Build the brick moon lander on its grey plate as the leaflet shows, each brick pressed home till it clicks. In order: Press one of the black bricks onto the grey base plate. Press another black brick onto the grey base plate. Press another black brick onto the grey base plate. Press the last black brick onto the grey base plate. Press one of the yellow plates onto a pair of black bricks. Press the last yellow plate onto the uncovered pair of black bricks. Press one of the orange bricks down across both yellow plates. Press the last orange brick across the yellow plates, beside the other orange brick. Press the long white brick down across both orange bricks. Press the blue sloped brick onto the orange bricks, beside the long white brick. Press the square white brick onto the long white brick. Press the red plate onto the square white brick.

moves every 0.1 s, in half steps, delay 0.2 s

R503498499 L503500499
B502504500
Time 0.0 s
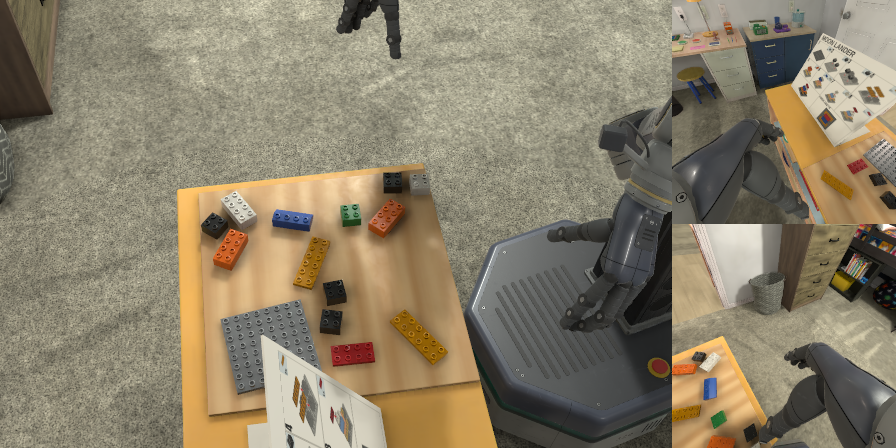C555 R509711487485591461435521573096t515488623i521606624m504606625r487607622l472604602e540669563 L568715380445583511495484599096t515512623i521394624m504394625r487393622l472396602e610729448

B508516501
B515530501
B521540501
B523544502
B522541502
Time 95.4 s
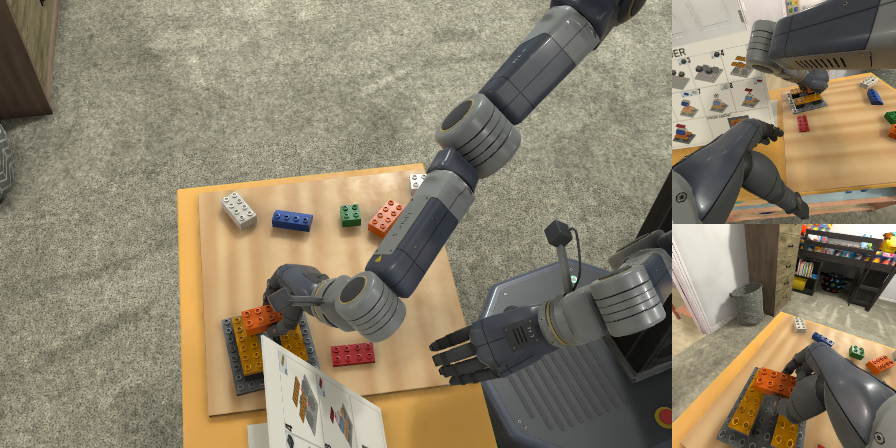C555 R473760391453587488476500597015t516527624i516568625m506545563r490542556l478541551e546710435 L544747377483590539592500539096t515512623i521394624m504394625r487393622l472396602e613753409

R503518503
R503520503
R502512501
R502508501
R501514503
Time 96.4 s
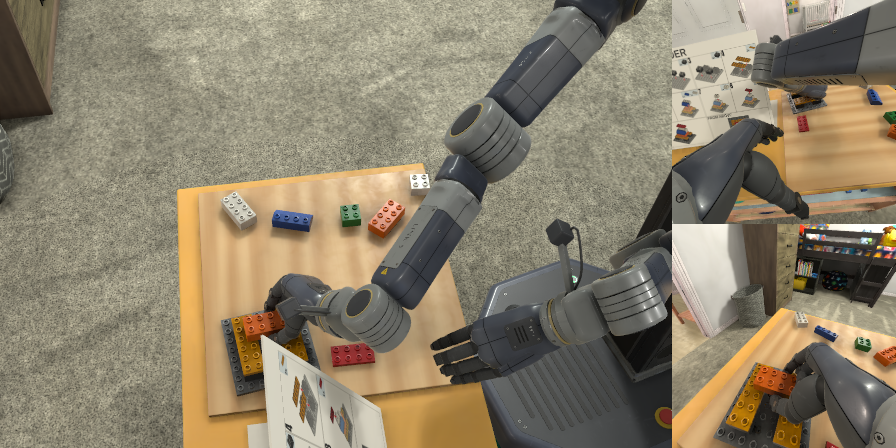C555 R473765391448585487476500597015t517527624i516568625m506545563r490542556l478541551e549709432 L545747377483590539592500539096t515512623i521394624m504394625r487393622l472396602e613753409

hold
hold
R503512503t500506499i501493499
R503498503t499500500i500499500
R501492503t500498500i500501500
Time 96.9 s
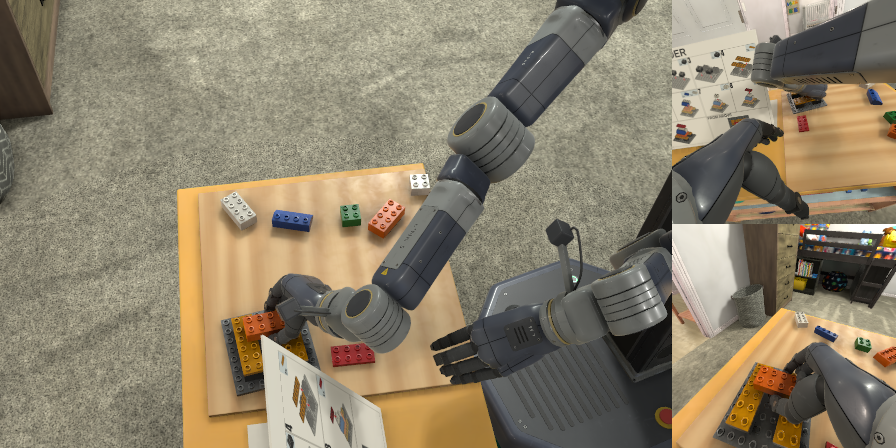C555 R473765391449585488476500597015t517527624i516568625m506545563r490542556l478541551e549709432 L545747377483590539592500539096t515512623i521394624m504394625r487393622l472396602e613753409

R501488503t500497500i500502500
R503478503t500497500i500504500
R505468504t500497500
R503466503t500496500m500499503r500499502l500499502
R500470504500498500500t499504500i499496500m500499511r500498510l501498508
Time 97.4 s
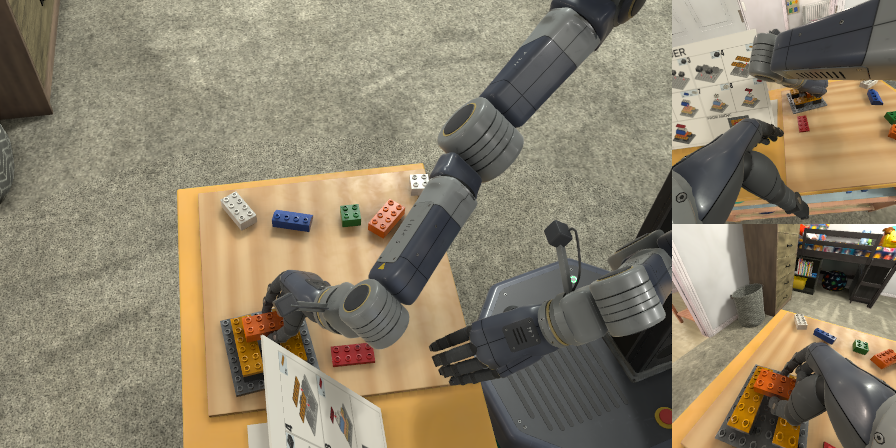C555 R473760391450586487476501597022t517522624i516573625m506545563r490542556l478541551e547712436 L544747377483590539592500539096t515512623i521394624m504394625r487393622l472396602e613753409

R499480502500488500500i499496500l501498508
R497492503501474498500i499496500e477534547
R496498505501468498500t499504500i500495500
R496500505501468498500i500495500
R497498503501468498500i501497500
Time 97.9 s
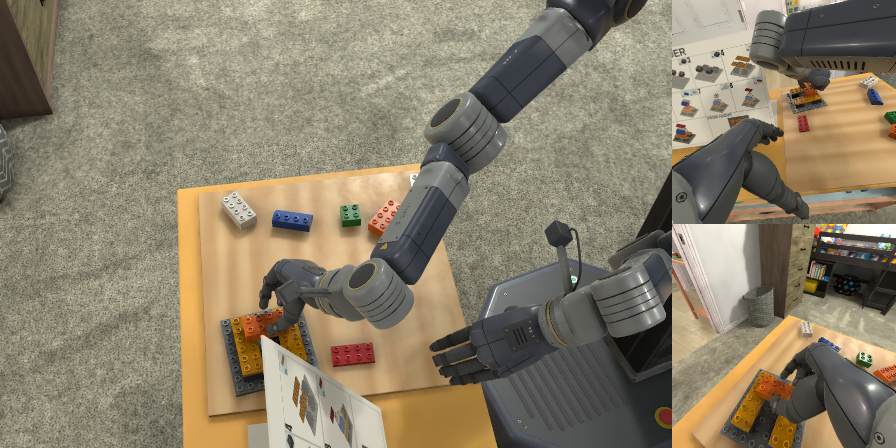C555 R472757391454586479458500591013t515527624i515567625m506544574r490540566l479539560e542718445 L544747377483590539592500539096t515512623i521394624m504394625r487393622l472396602e613753409

R497498503501468498500t501511497i502489497m500500498r500501498l500500498
R497498503501468498500t500502499i500497499m499500500r500501500l501500500
R495498502501468498500t500507498i500492498m500500498r500500499l500500499
R495498502501468498500t500497501i499503501m500500501r500500501l500500501
R495498502501468498500t500503500i500497500m500500499r500500499l500500499
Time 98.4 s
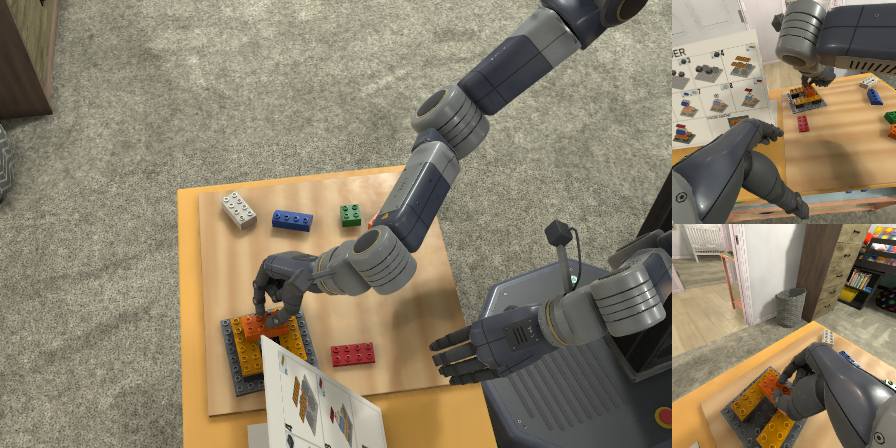C555 R471757391463587468435501576003t515533623i516559624m506544573r490541565l479539559e540726457 L544747377483590539592500539096t515512623i521394624m504394625r487393622l472396602e613753409

R495498502501468498500t500495502i499506502m500500502r500500501l500500501
R497498503501468498500i499505501
R496498500501468498500
R496498500501468498500
R495498502499468497500e492502531
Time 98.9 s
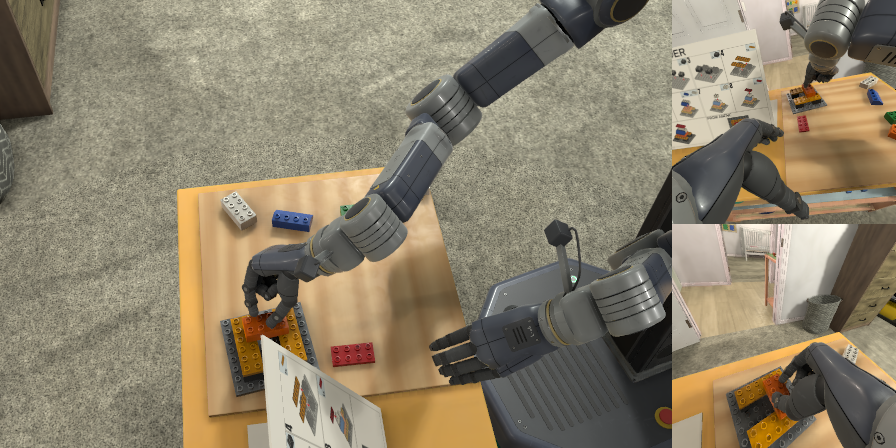C555 R470757391478589459413502549009t515530624i515564625m506544575r490540566l478539560e539730466 L544747377483590539592500539096t515512623i521394624m504394625r487393622l472396602e613753409

R495498502499468497500
R495496502501470498500
R496498500501470498500
R494498500501468498500
R494498500501468498500
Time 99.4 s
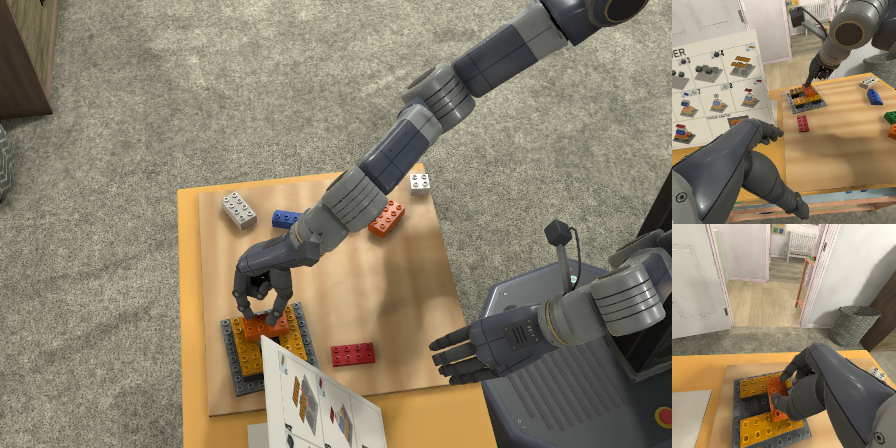C555 R469756391492589455403503524009t515530624i515564625m506544575r490540566l478539560e537730474 L544747377483590539592500539096t515512623i521394624m504394625r487393622l472396602e613753409

R495498502501468498500
R496498500501468498500
R496498500501468498500
R496498499501468498500
R496498500501468498500
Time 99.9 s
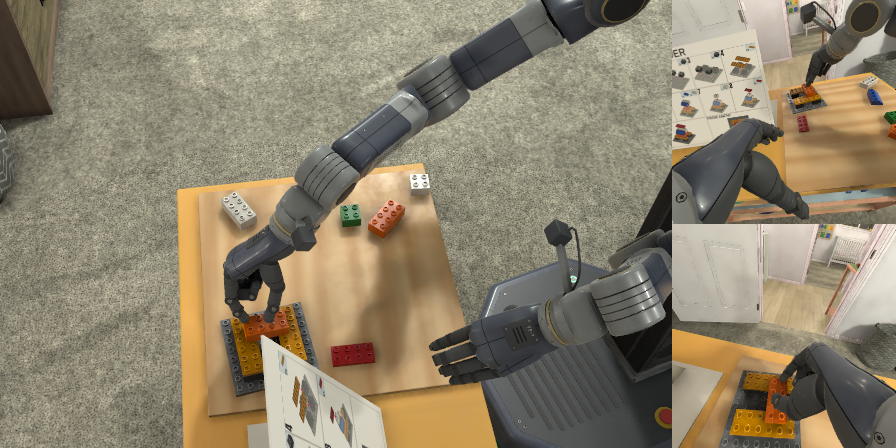C555 R467756390508589456400505493009t515530624i515564625m506544575r490540566l478539560e535729477 L544747377483590539592500539096t515512623i521394624m504394625r487393622l472396602e613753409

R496496500501470498500
R497498501501482498500
R500498500
hold
Rt500505500i501496500
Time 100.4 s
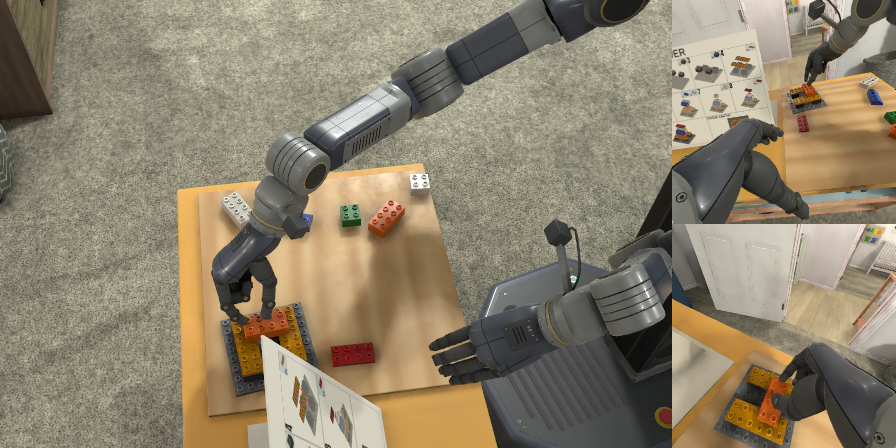C555 R466756390518589459404507473009t515530624i515564625m506544575r490540566l478539560e533725477 L544747377483590539592500539096t515512623i521394624m504394625r487393622l472396602e613753409

Rt500506500
Ri501496500
Rt500505500i500496500
Rt500505500i500496500
Rt500505500i500496500
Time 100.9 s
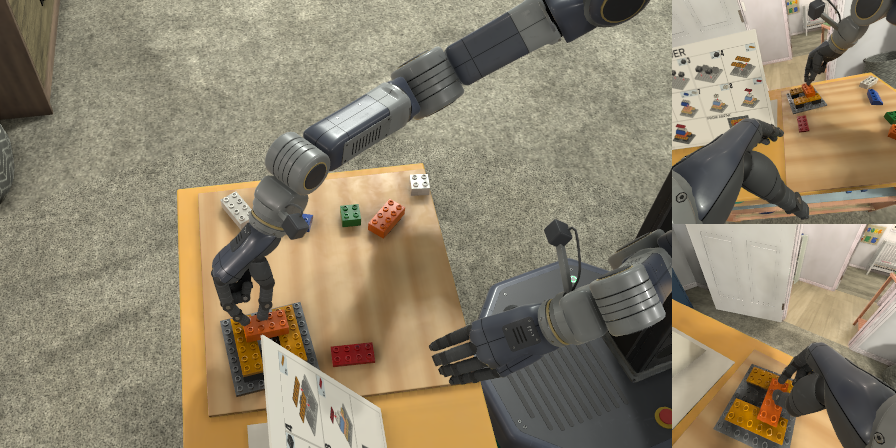C555 R466756390518589459404507474000t515537625i516558625m506544575r490540566l478539560e533725477 L544747377483590539592500539096t515512623i521394624m504394625r487393622l472396602e613753409

Rt499505500i500495500
Rt499504500i500495500
R502500501t500502500
R502506501t501511496i502490496m500500499r500500499l501500499e497498503
R503512499t503523490i504478490m500500497r500500497l501500497
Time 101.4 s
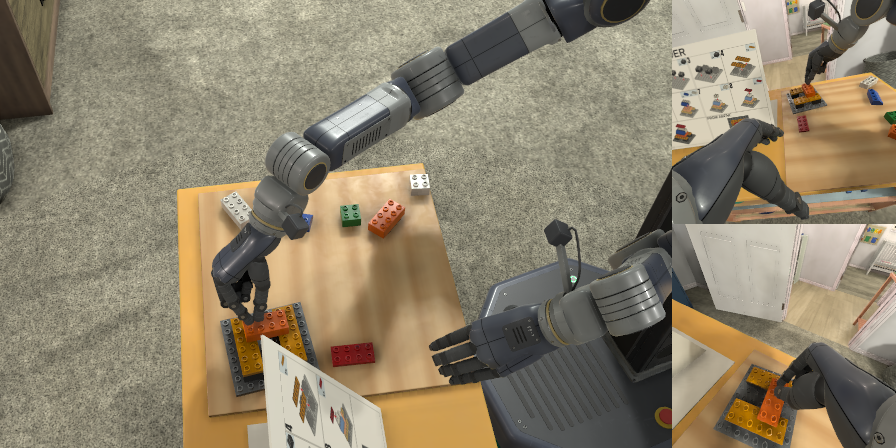C555 R466756390518589459404507474000t515541625i516553626m506544575r490540566l478539560e533726477 L544747377483590539592500539096t515512623i521394624m504394625r487393622l472396602e613753409

R502518501t502516494i503486494
R502528501t500506498i500496498m500500497r500500497l501501497
R502536501t500503499i500497499m500500497r500500497l501501497
R504544500t500508496i501491496m500500497r500500497l500500498
R506546500503500503500t501522489i504477489m500500497r500501498l500501498
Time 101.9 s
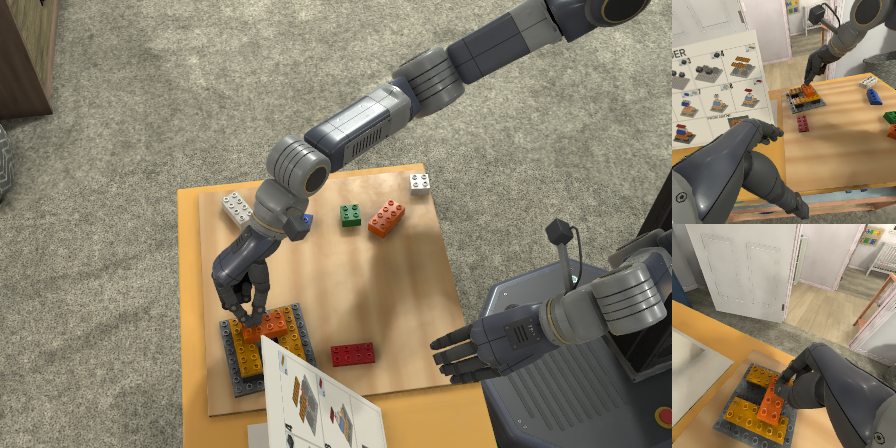C555 R466758390517589458404506474000t517543624i517554626m506544570r490540561l479540555e533726478 L545747378483590539592500539096t515512623i521394624m504394625r487393622l472396602e613753409

R506544500501500509500t502533481i506466480m500500497r500501498
R506542500499500514500t501533482i506466480m500500497r500501498l500501498
R506540500500500517500m500500497r500501498
R508536501501500509500t500531484i506471483r500501498l500501498
Rt499526488i505474487m500501498
